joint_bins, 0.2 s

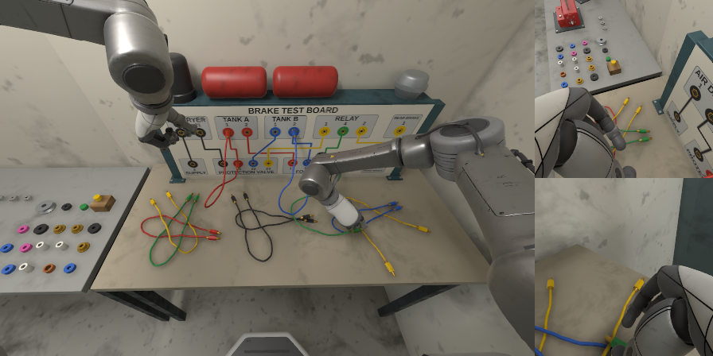R joints 75 42 -103 85 -100 102 50, 519 -310 90, 33 -52 -79, -89 -45 -8, 11, tips 16 31 122, 18 70 124, 7 47 80, -11 44 71. L joints 120 68 -107 117 -89 78 -8, 554 201 401, 44 -35 -83, 0 -92 39, 10, tips 17 -32 123, 18 -70 124, 7 -47 80, -11 -43 71. Torso joints 825. Base. Head -1 47. Camera 136 -1 703, 68 -1 -73, -1 -100 0

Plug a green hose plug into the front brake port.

123 116 121 103 145 129 135 28 128 128 128 128 128 128 128 128 128 128 128 128 128 128 128 128 128 128 128 26 128 128 128 128 128 128 128 128 128 128 128 128 128 128 128 128 128 128
